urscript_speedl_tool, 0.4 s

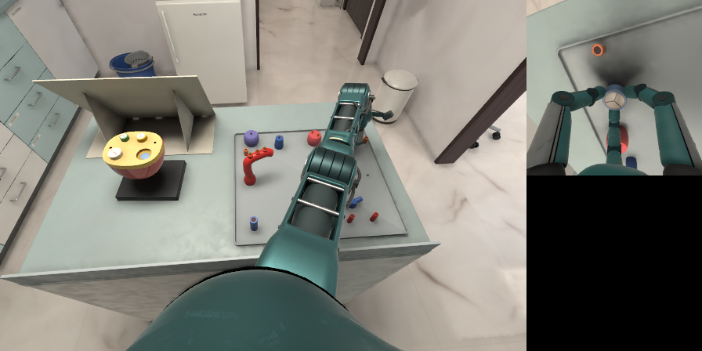R 278 611 590, 5 99 10, -63 10 -77, 32, tips 0 -24 152, 21 12 152, -21 12 152. Base. Head -5 54. Camera 1506, 0 81 58, 100 0 0

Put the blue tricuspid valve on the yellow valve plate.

speedl(in_tool([-0.001, -0.003, -0.025, 0.00, 0.00, 0.00]), a=5)
rq_move(226)
set_thumb([0.000, 0.000, 0.000])
set_index([0.000, 0.000, 0.000])
set_middle([0.000, 0.000, 0.000])
set_base([0.000, 0.000, 0.000])
set_head([0.00, 0.00])
